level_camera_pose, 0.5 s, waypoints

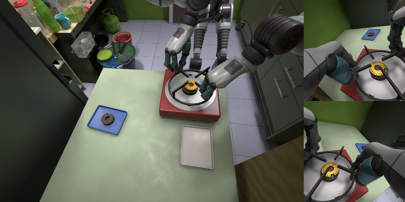R 75 462 466, 5 98 -18, -81 -6 -58, 1, tips 22 47 153, 30 68 155, 6 68 154. L 171 462 334, -16 98 11, 81 6 58, 1, tips 22 -47 153, 30 -68 154, 6 -68 154. Camera 602, -8 84 54, 100 9 0
R519616367505598482419494442001t500500500i500500500m500500500 L543615333484598511581506558001t500500500i500500500m500500500

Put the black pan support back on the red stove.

R519619367505598481418493443000t502518493i499488495m501495498 L543619333484598511581507558000t502483494i499512495m500505498
